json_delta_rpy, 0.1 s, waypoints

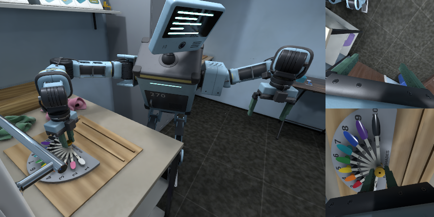R 564 -333 67, 0 0 -100, -100 7 0, 26. L 391 436 231, 0 0 -100, 0 100 0, 110. Base. Camera 1006 107 548, -86 -12 -50, -17 98 7

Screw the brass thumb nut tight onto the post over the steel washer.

{"right": {"position": {"x": -0.1, "y": 0.1, "z": 0.7}, "rotation": {"roll": 0.0, "pitch": 0.0, "yaw": -28.1}, "grip": 0.22}, "left": {"position": {"x": -0.1, "y": 0.0, "z": -0.3}}, "base": {"forward": 0.2, "left": 0.3, "turn_left": 0.0}}
